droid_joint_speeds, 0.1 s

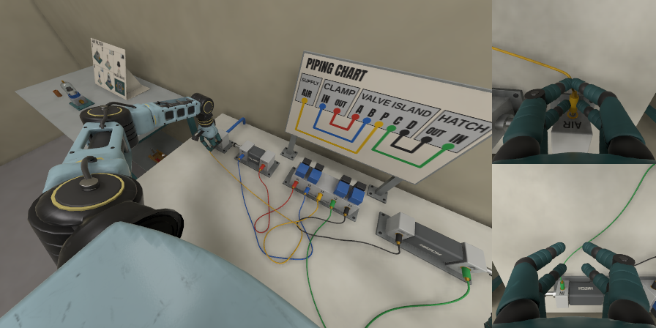R joints 75 102 -84 125 88 -81 -67, 330 -417 157, 0 0 -100, -1 100 0, 23, tips 19 -20 131, 19 20 131, -19 20 131, -19 -20 131. L joints 65 68 -81 71 86 -74 -82, 481 493 54, 0 0 -100, -8 100 0, 0, tips 19 2 131, 19 -8 131, -19 -12 130, -19 11 130. Torso joints 774. Base. Head 34 52. Camera 115 43 618, 51 35 -78, 56 -83 0

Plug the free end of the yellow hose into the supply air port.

[0.00, -0.02, 0.00, -0.01, 0.00, 0.00, 0.00, 0.79, 0.000, 0.000, 0.000, 0.000, 0.000, 0.000, 0.000, 0.000, 0.000, 0.000, 0.000, 0.000, 0.03, -0.17, 0.02, -0.25, -0.01, -0.03, -0.08, 1.00, 0.000, 0.000, 0.000, 0.000, 0.000, 0.000, 0.000, 0.000, 0.000, 0.000, 0.000, 0.000, 0.000, 0.000, 0.000, 0.00, 0.00, 0.00]
